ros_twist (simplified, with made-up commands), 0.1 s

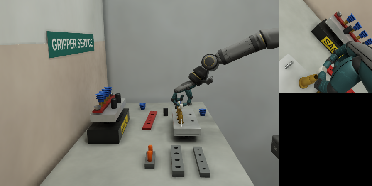R 557 -74 132, 8 0 -100, 100 0 8, 3, tips 15 27 90, 15 49 92, 6 37 55. Base. Camera 626 1023 413, 9 -98 -20, -100 -9 -3

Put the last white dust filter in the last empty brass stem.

twist: {linear: {x: 0.001, y: -0.006, z: -0.002}, angular: {x: 0.00, y: 0.00, z: 0.00}}
gripper: {position: 0.000}
thumb: {thumb_x: 0.000, thumb_y: 0.000, thumb_z: 0.000}
index: {index_x: 0.000, index_y: 0.000, index_z: 0.000}
middle: {middle_x: 0.000, middle_y: 0.000, middle_z: 0.000}
cmd_vel: {linear: {x: 0.000, y: 0.000}, angular: {z: 0.00}}
